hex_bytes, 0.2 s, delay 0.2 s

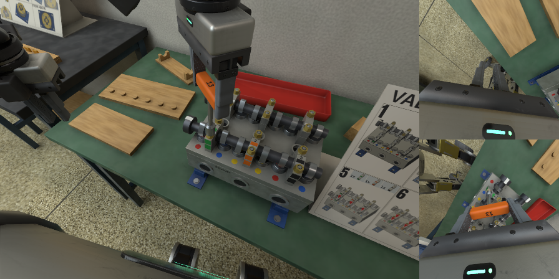R 0 194 236, 0 100 0, -41 0 91, 76. L -323 288 278, 0 100 0, 98 0 19, 20. Base. Head 14 53. Camera 461, 0 80 60, 100 0 0

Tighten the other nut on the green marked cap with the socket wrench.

7B582B7BF7FC7F22ED676800800800800800800D28800800800800800
